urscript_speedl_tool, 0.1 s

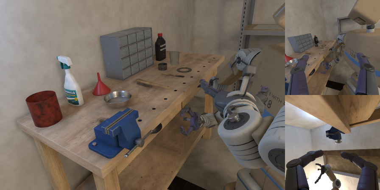R 136 524 774, -75 -39 -54, -13 88 -46, 42, tips 0 -31 136, 0 28 131. L 214 219 466, 30 7 95, 95 9 -30, 126, tips 0 75 146, 0 -74 147. Camera 656, -4 43 90, 100 8 0

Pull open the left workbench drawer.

speedl(in_tool([0.051, 0.052, -0.004, 0.26, 0.31, 0.95]), a=5) # right
rq_move(161) # right
set_thumb([0.000, 0.000, 0.000]) # right
set_index([0.000, 0.000, 0.000]) # right
speedl(in_tool([0.000, 0.000, 0.000, 0.00, 0.00, 0.00]), a=5) # left
rq_move(0) # left
set_thumb([0.000, 0.000, 0.000]) # left
set_index([0.000, 0.000, 0.000]) # left
